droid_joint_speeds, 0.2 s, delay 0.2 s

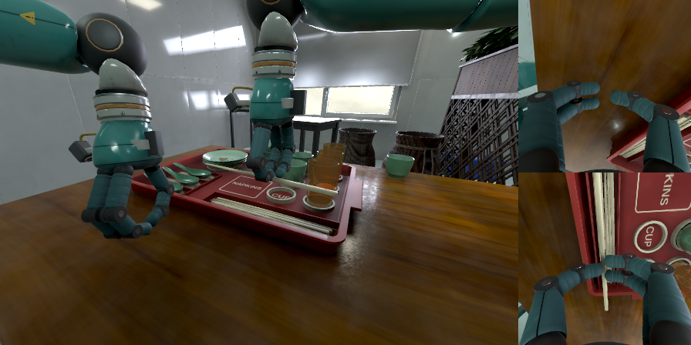R joints 104 40 -70 97 86 -91 106, 485 -20 834, 0 0 -100, 89 -46 0, 1, tips 0 -11 129, 12 7 130, -12 7 131. L joints 92 65 -72 112 -84 82 58, 418 157 784, -22 -9 -97, 97 -15 -20, 13, tips 0 16 129, 12 -14 131, -12 -14 131. Torso joints 391. Base. Head 0 21. Camera 189 0 956, 94 0 -35, 0 -100 0

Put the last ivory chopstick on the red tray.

[-0.04, -0.04, -0.02, -0.09, 0.03, -0.01, -0.08, 1.00, 0.000, 0.000, 0.000, 0.000, 0.000, 0.000, 0.000, 0.000, 0.000, 0.00, 0.00, 0.00, 0.00, 0.00, 0.00, 0.00, 0.90, 0.000, 0.000, 0.000, 0.000, 0.000, 0.000, 0.000, 0.000, 0.000, 0.000, 0.000, 0.000, 0.00, 0.00, 0.00]
